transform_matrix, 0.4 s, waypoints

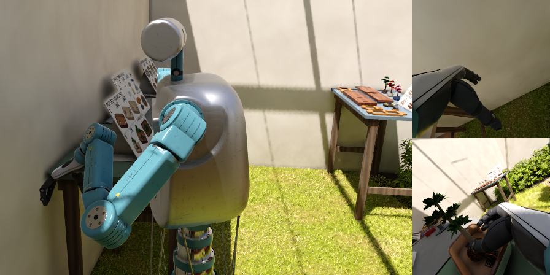R 18 -886 88, 16 -95 -28, -99 -16 0, 37, tips 15 21 125, 22 72 125, 4 73 126. L 395 109 121, 0 0 -100, -100 0 0, 96, tips 15 12 123, 21 -106 124, 4 -106 125. Base. Camera 151 1268 678, -13 -94 -30, -99 13 4
right matrix: 0.047 -0.986 0.157 0.018 -0.273 -0.164 -0.948 -0.886 0.961 0.002 -0.277 0.088; gripper: 0.037; thumb: 0.015 0.021 0.125; index: 0.022 0.072 0.125; middle: 0.004 0.073 0.126
left matrix: 0.000 -1.000 -0.003 0.395 -1.000 0.000 0.000 0.109 0.000 0.003 -1.000 0.121; gripper: 0.096; thumb: 0.015 0.012 0.123; index: 0.021 -0.106 0.124; middle: 0.004 -0.106 0.125
base: 0.000 0.000 0.000

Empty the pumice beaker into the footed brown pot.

right matrix: 0.044 -0.988 0.148 0.012 -0.274 -0.155 -0.949 -0.857 0.961 0.001 -0.277 0.098; thumb: 0.015 0.020 0.125
left matrix: 0.000 -1.000 0.000 0.395 -1.000 0.000 0.000 0.109 0.000 0.000 -1.000 0.121
